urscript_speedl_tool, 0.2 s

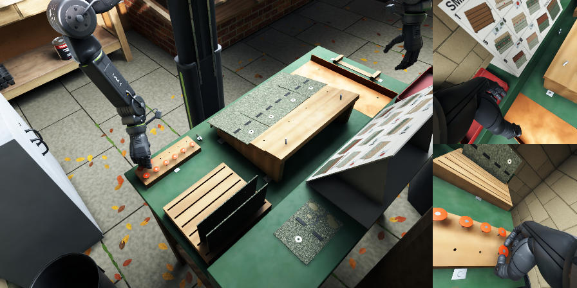R -286 771 585, 0 100 -1, 18 -1 -98, 9, tips 14 23 91, 15 54 92, 5 37 62, -8 34 55, -18 33 50. L 542 588 834, -22 94 26, -32 -32 89, 60, tips 12 -3 105, 18 -75 105, 3 -76 105, -10 -76 102, -23 -76 91. Base. Camera 1625, -6 76 65, 100 8 0

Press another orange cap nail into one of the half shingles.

speedl(in_tool([0.000, 0.000, 0.000, 0.00, 0.00, 0.00]), a=5) # right
rq_move(234) # right
set_thumb([0.000, 0.010, -0.004]) # right
set_index([-0.002, -0.005, -0.008]) # right
set_middle([0.000, -0.003, -0.017]) # right
set_ring([0.001, 0.000, -0.008]) # right
set_little([0.003, -0.002, -0.011]) # right
speedl(in_tool([0.000, 0.000, 0.000, 0.00, 0.00, 0.00]), a=5) # left
rq_move(65) # left
set_thumb([0.000, 0.000, 0.000]) # left
set_index([0.000, 0.000, 0.000]) # left
set_middle([0.000, 0.000, 0.000]) # left
set_ring([0.000, 0.000, 0.000]) # left
set_little([0.000, 0.000, 0.000]) # left
set_base([0.000, 0.000, 0.00])
